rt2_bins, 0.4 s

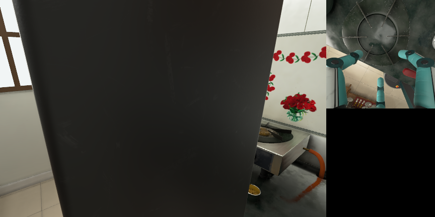R 561 -351 83, 5 -10 -99, -100 2 -5, 96, tips 0 -56 153, 49 28 153, -49 28 153. Base. Camera -236 101 503, 77 -57 -30, -60 -80 0

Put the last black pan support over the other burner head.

0 135 132 125 127 128 132 89 128 128 128 128 128 128 128 128 128 128 128 128
